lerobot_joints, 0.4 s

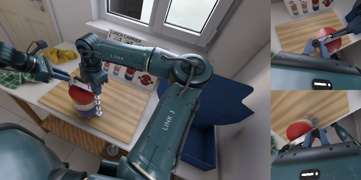R joints 113 23 -103 102 -70 83 108, 416 -52 959, 0 -1 -100, -54 -84 0, 25. L joints 118 55 -117 128 -104 38 35, 450 98 966, 48 -51 -71, -74 -68 -1, 25. Torso joints 315. Base. Camera 74 -215 1387, 67 -1 -74, 15 -98 14
{"right_j1.pos": 113.1, "right_j2.pos": 23.3, "right_j3.pos": -103.2, "right_j4.pos": 102.4, "right_j5.pos": -70.3, "right_j6.pos": 82.6, "right_j7.pos": 107.9, "right_grip.pos": 23, "left_j1.pos": 118.1, "left_j2.pos": 54.5, "left_j3.pos": -116.5, "left_j4.pos": 128.2, "left_j5.pos": -104.4, "left_j6.pos": 38.5, "left_j7.pos": 35.3, "left_grip.pos": 23, "t1.pos": 315.0, "forward.pos": 0.0, "left.pos": 0.0, "turn_left.pos": 0.0}

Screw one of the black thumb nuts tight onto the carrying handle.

{"right_j1.pos": 113.1, "right_j2.pos": 23.3, "right_j3.pos": -103.2, "right_j4.pos": 102.4, "right_j5.pos": -70.3, "right_j6.pos": 82.6, "right_j7.pos": 108.3, "right_grip.pos": 36, "left_j1.pos": 118.1, "left_j2.pos": 54.5, "left_j3.pos": -116.5, "left_j4.pos": 128.2, "left_j5.pos": -104.4, "left_j6.pos": 38.5, "left_j7.pos": 35.3, "left_grip.pos": 36, "t1.pos": 315.0, "forward.pos": 0.0, "left.pos": 0.0, "turn_left.pos": 0.0}
